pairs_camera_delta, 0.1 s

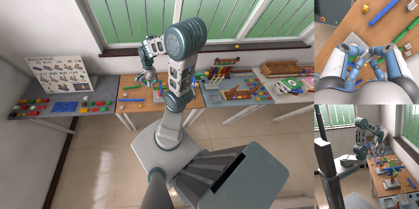R -58 -155 782, -1 47 88, -8 -88 47, 24, tips 0 -22 157, 22 0 157, 0 21 156, -21 0 157. Base. Head -36 61. Camera 1530, 0 -48 -88

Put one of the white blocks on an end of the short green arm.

position x=+31 y=+4 z=-8 rotation rx=-0.6 ry=+0.8 rz=+0.1 grip=-15 thumb thumb_x=+0 thumb_y=+4 thumb_z=-2 index index_x=-9 index_y=+0 index_z=-4 middle middle_x=+0 middle_y=-9 middle_z=-4 ring ring_x=+9 ring_y=+0 ring_z=-4 | base forward=+0 left=+0 turn_left=+0.0
